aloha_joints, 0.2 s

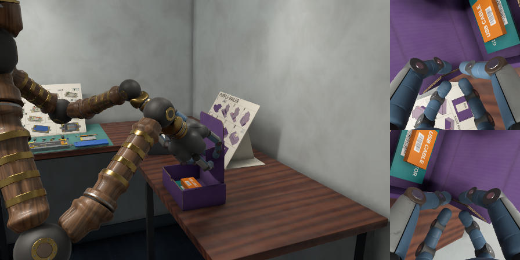R joints 92 30 -86 134 36 -78 48, 654 -310 166, 73 22 -64, 64 -55 54, 30, tips 0 -23 179, 23 0 179, -3 27 179, -22 0 178. L joints 33 50 -82 114 34 -65 70, 702 -123 165, 53 -55 -65, -83 -15 -54, 31, tips 0 24 179, 22 1 179, -4 -26 178, -23 0 179. Torso joints 346. Base. Camera -3 -1166 538, 56 79 -25, 82 -58 1
[0.580, 0.880, -1.435, 1.998, 0.592, -1.141, 1.229, 0.16, 0.000, 0.024, 0.179, 0.022, 0.001, 0.179, -0.004, -0.026, 0.178, -0.023, 0.000, 0.179, 1.611, 0.522, -1.509, 2.335, 0.632, -1.366, 0.840, 0.15, 0.000, -0.023, 0.179, 0.023, 0.000, 0.179, -0.003, 0.027, 0.179, -0.022, 0.000, 0.178, 0.346, 0.000, 0.000, 0.000]

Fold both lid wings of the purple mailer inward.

[0.596, 0.915, -1.452, 1.969, 0.711, -1.061, 1.118, 0.22, 0.000, 0.030, 0.179, 0.030, 0.000, 0.179, 0.004, -0.034, 0.178, -0.029, 0.000, 0.179, 1.607, 0.564, -1.500, 2.302, 0.756, -1.329, 0.748, 0.20, 0.000, -0.028, 0.179, 0.029, 0.000, 0.179, 0.005, 0.032, 0.178, -0.028, 0.000, 0.179, 0.345, 0.000, 0.000, 0.000]
